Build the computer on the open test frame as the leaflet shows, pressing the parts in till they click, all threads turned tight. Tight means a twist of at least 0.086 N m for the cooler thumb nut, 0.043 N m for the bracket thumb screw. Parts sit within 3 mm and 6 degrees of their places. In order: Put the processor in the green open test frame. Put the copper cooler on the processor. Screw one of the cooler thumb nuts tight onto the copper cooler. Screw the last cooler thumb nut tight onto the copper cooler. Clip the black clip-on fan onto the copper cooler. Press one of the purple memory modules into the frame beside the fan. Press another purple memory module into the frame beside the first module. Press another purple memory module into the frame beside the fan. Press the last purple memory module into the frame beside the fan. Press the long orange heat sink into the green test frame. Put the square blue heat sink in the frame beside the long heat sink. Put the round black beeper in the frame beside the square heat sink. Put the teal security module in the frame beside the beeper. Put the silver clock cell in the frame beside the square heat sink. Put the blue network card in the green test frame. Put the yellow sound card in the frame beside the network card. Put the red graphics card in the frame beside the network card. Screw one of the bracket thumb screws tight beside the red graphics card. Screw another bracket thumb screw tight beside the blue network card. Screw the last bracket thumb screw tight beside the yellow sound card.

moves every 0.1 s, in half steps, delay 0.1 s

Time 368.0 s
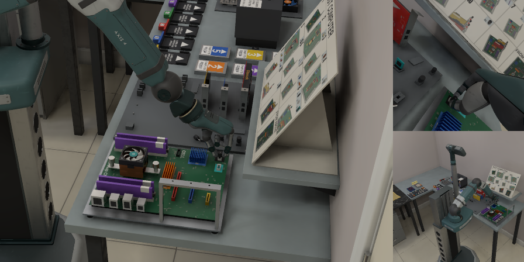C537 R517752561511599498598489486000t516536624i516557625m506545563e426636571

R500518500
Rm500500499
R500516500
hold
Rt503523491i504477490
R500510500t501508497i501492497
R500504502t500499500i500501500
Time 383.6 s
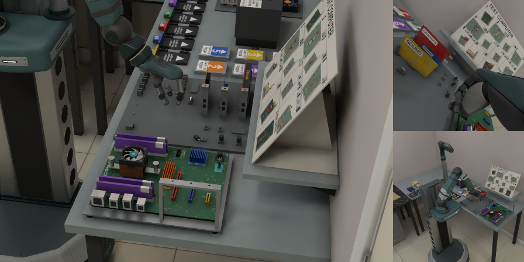C537 R487735602512599489597486480007t515531624i515563625m507543574e410611626

B441500500
B448500499
B458500499
B468500500
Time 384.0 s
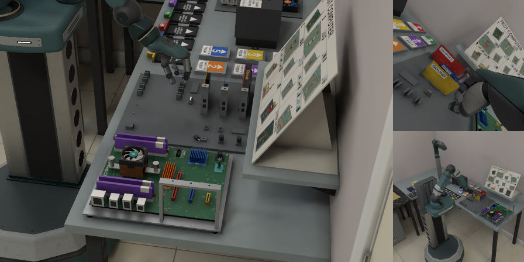C537 R490735625512599489597486479007t515531624i515563625m507543574e413611648

B478500500
B489500500
hold
hold
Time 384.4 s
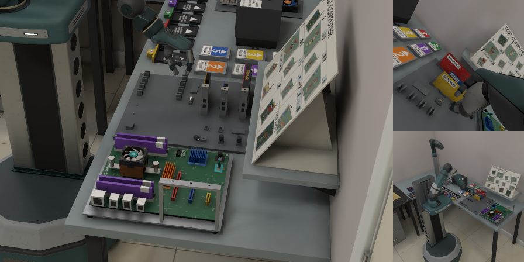C537 R491735633512599489597486479007t515531624i515563625m507543574e414611654

hold
hold
hold
hold
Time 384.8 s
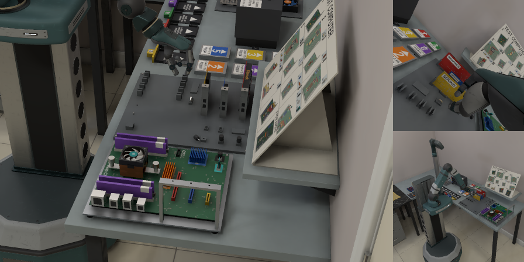C537 R491735633512599489597486479007t515531624i515563625m507543574e414611653

R508518498t500501500i500499500
R518538497t500505499i501495499m500500499
R528558496t500503500i501497500m499500500
R532566495t500503499i500498499
